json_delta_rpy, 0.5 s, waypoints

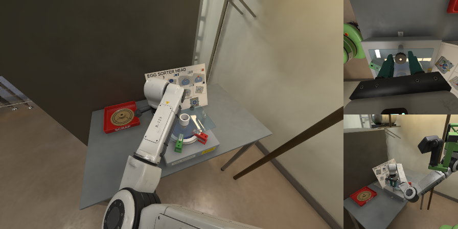R 819 24 976, 0 0 -100, 100 -4 0, 40. Base. Camera 509 154 1444, 57 -35 -75, -52 -85 0

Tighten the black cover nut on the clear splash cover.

{"arm": {"position": {"x": 0.1, "y": 0.2, "z": -0.1}, "rotation": {"roll": 0.0, "pitch": 0.0, "yaw": -0.2}, "grip": 0.00}}
